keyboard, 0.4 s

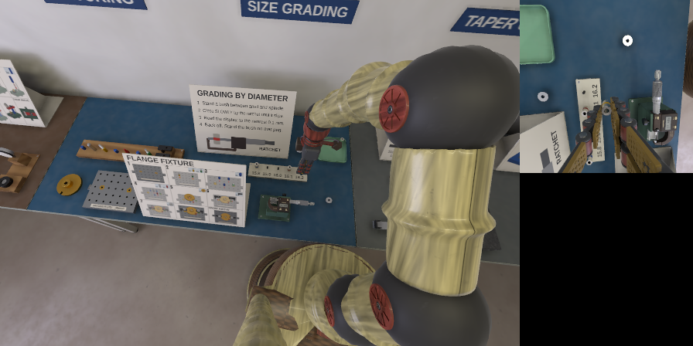R 165 793 383, -1 100 -8, -12 -8 -99, 14. Camera 941, 0 91 41, 100 0 0

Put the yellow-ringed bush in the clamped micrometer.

> a70 r5 s68 k2 x14
